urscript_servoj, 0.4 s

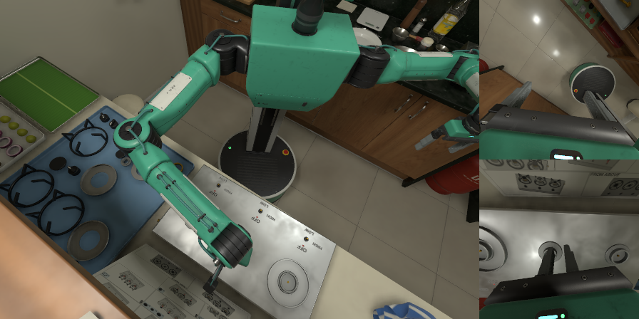R joints 85 32 -84 82 84 -92 66, 677 -174 121, 1 -1 -100, -27 -96 1, 20. L joints 103 105 -81 130 -78 109 -153, 312 505 245, 0 0 -100, 0 -100 0, 110. Torso joints 607. Base. Camera 726 -186 833, -46 4 -89, -6 100 7
servoj([1.4753, 0.5569, -1.4634, 1.4394, 1.4666, -1.6130, 1.1453]) # right
rq_move(208) # right
servoj([1.8038, 1.8303, -1.4138, 2.2644, -1.3670, 1.9002, -2.6784]) # left
rq_move(0) # left
set_torso([0.607])
set_base([0.000, 0.000, 0.0000])

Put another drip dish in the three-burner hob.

servoj([1.4585, 0.8107, -1.4593, 1.6468, 1.4850, -1.6109, 1.0913]) # right
servoj([1.8013, 1.8321, -1.4180, 2.2652, -1.3714, 1.8953, -2.6802]) # left
set_torso([0.609])
set_base([0.000, 0.000, -0.0003])
